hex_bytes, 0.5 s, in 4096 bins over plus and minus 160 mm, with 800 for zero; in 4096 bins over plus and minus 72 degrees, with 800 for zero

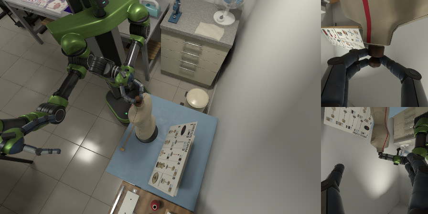R -398 592 164, 81 47 34, -43 9 90, 126, tips 0 -73 146, 12 72 147, -12 71 147. L -102 648 346, 55 21 -81, 83 1 56, 19, tips 0 18 143, 12 -19 146, -12 -17 145. Base. Camera 1921, 1 91 42, 100 -1 0

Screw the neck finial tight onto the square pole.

7FE7FE80480080080000080080080080080080080080080080084580ECB4802902F79800800800800800800800800800800800800
